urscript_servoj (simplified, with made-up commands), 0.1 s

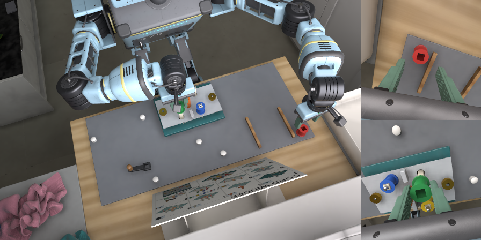R joints 135 21 -82 100 100 -99 82, 483 -44 128, 0 1 -100, -1 -100 -1, 33. L joints 134 36 -90 55 -87 97 -156, 672 349 91, 0 0 -100, 8 -100 0, 56. Torso joints 250. Base. Camera 1017 -133 1062, -45 7 -89, 30 95 -8
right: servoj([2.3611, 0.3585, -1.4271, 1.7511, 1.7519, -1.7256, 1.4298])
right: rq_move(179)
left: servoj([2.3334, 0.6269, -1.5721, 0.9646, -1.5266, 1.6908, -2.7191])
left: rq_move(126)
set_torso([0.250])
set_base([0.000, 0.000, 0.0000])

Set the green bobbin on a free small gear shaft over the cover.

right: rq_move(255)
left: servoj([2.2985, 0.6256, -1.5774, 0.9466, -1.5432, 1.6494, -2.7392])
